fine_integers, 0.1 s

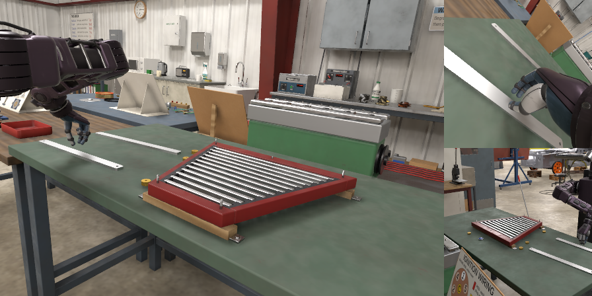R 488 121 47, 0 0 -100, 98 -19 0, 15, tips 12 26 105, 20 53 105, 5 53 105, -8 34 55, -17 33 50. Base. Camera -270 -681 335, 90 34 -27, 36 -93 7
48780,12088,4676,-24237,-19964,63,1462,1234,2595,10452,2039,5292,10521,550,5342,10537,-814,3384,5526,-1748,3280,4966,0,0,0

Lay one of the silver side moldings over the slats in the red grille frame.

48783,12101,4235,-24240,-19967,68,3966,1234,1195,10452,2039,6692,10521,550,6642,10537,-824,3384,5443,-1774,3297,4954,2,-11,1
